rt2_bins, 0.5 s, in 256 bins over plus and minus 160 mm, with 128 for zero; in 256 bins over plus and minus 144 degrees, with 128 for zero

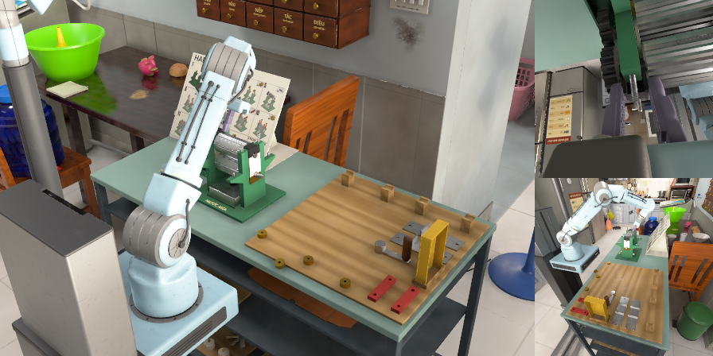R 514 262 201, -50 1 -87, -1 -100 -1, 24. Base. Camera -562 -864 955, 64 57 -52, 65 -76 -3

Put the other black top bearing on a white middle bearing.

0 129 128 129 128 128 128 117 128 128 128
